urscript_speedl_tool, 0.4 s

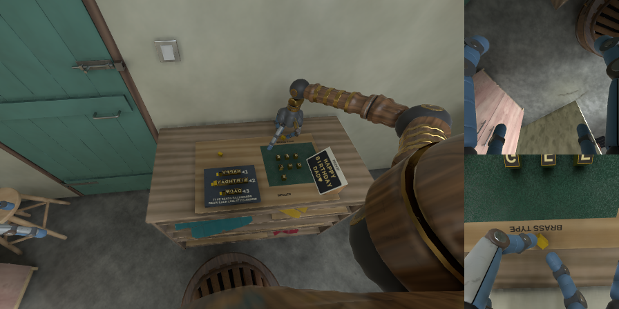R 283 786 685, 0 100 0, -75 0 66, 27, tips 0 -23 179, 146 0 157, 0 24 179, -146 0 157. L -624 547 91, 0 100 0, 96 0 28, 195, tips 0 110 179, 110 0 179, 0 -110 179, -110 0 179. Base. Head -16 55. Camera 847, 0 82 57, 100 0 0

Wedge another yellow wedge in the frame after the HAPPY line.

speedl(in_tool([0.000, -0.002, 0.051, 0.00, 0.00, 0.04]), a=5) # right
rq_move(234) # right
set_thumb([0.000, 0.013, -0.002]) # right
set_index([0.000, 0.000, 0.000]) # right
set_middle([0.000, -0.014, -0.002]) # right
set_ring([0.000, 0.000, 0.000]) # right
speedl(in_tool([0.000, 0.000, 0.000, 0.00, 0.00, 0.00]), a=5) # left
rq_move(0) # left
set_thumb([0.000, 0.000, 0.000]) # left
set_index([0.000, 0.000, 0.000]) # left
set_middle([0.000, 0.000, 0.000]) # left
set_ring([0.000, 0.000, 0.000]) # left
set_base([0.000, 0.000, 0.000])
set_head([0.00, 0.00])
